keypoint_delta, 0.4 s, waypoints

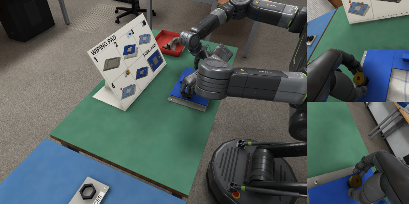R 254 670 913, 0 100 1, 95 0 32, 31, tips 15 24 125, 24 70 126, 6 70 125, -10 40 66, -22 39 60. L 172 670 728, 0 100 1, 95 0 32, 31, tips 15 -24 125, 23 -70 126, 7 -70 126, -10 -40 66, -21 -39 60. Base. Camera 720, 0 71 71, 100 0 0

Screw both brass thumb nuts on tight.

R500500499510501505490501497t500507500i500494500m500495500r500501499l500500500 L500501500491499496510499503t500494500i500506500m500506500r500500500l500500500 B500500500
